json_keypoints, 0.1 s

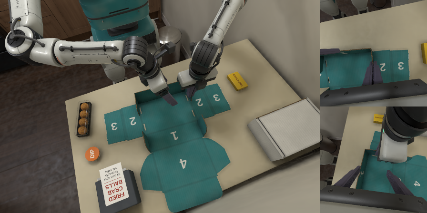R 486 79 912, 1 34 -94, 100 0 0, 100. L 498 173 856, -11 -1 -99, 1 100 -1, 2. Camera 805 -36 1471, -43 10 -90, 33 94 -5
{"right": {"points": [485.3, 38.6, 1024.9, 425.8, 79.7, 911.8, 546.2, 79.2, 912.3]}, "left": {"points": [510.6, 174.1, 975.0, 498.1, 183.9, 855.6, 497.8, 162.2, 855.8]}}

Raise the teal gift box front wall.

{"right": {"points": [447.6, 40.3, 1010.9, 408.1, 81.4, 897.9, 488.5, 81.0, 898.2]}, "left": {"points": [506.2, 173.3, 962.3, 495.6, 182.7, 842.7, 495.6, 162.7, 842.8]}}
